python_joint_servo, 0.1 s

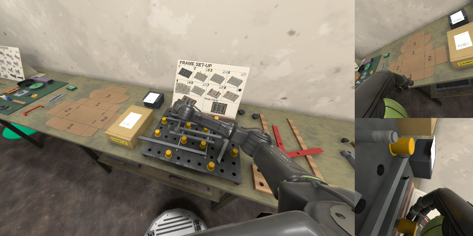R joints 55 26 -64 88 7 -65 1, 646 -153 901, 52 -57 -64, 73 68 -1, 19, tips 15 29 124, 24 63 125, 6 63 125, -10 43 56, -22 42 51. L joints 74 108 -34 121 104 -86 20, 303 432 1179, 0 0 -100, -100 0 0, 96, tips 15 12 123, 21 -106 124, 4 -106 125, -13 -107 122, -28 -104 102. Torso joints 420. Base. Head -10 45. Camera 102 -12 1391, 70 -13 -71, -18 -98 0
right.servo_j([0.956, 0.460, -1.119, 1.541, 0.120, -1.138, 0.018])
right.gripper.move(0.019)
right.move_thumb(0.015, 0.029, 0.124)
right.move_index(0.024, 0.063, 0.125)
right.move_middle(0.006, 0.063, 0.125)
right.move_ring(-0.010, 0.043, 0.056)
right.move_little(-0.022, 0.042, 0.051)
left.servo_j([1.284, 1.881, -0.598, 2.103, 1.815, -1.500, 0.343])
left.gripper.move(0.096)
left.move_thumb(0.015, 0.012, 0.123)
left.move_index(0.021, -0.106, 0.124)
left.move_middle(0.004, -0.106, 0.125)
left.move_ring(-0.013, -0.107, 0.122)
left.move_little(-0.028, -0.104, 0.102)
torso.move(0.420)
base.move(0.000, 0.000, 0.000)
head.move(-0.176, 0.784)

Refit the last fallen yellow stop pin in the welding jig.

right.servo_j([0.951, 0.457, -1.121, 1.532, 0.117, -1.130, 0.021])
right.gripper.move(0.004)
right.move_thumb(0.017, 0.045, 0.119)
right.move_index(0.023, 0.055, 0.122)
right.move_middle(0.005, 0.054, 0.122)
right.move_ring(-0.010, 0.042, 0.057)
right.move_little(-0.021, 0.042, 0.051)
left.servo_j([1.284, 1.880, -0.598, 2.103, 1.814, -1.500, 0.343])
head.move(-0.175, 0.784)
